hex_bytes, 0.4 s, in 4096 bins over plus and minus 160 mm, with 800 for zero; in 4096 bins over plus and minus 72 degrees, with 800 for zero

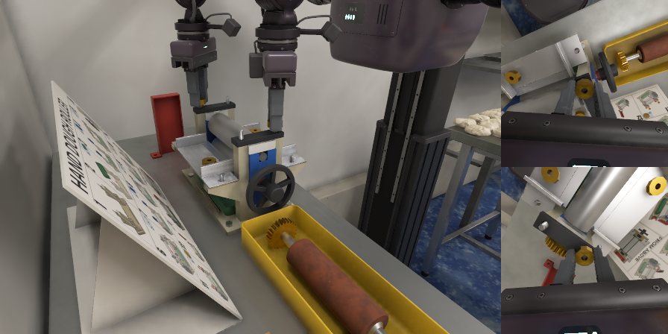R -113 190 679, 0 100 0, -33 0 -94, 26. L 42 191 535, 0 100 0, 4 0 -100, 26. Base. Camera 391, 0 47 88, 100 1 0

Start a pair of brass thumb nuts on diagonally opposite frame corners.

8018008007FA7F4DB8D647F58008027FE7FEDAED63800800800
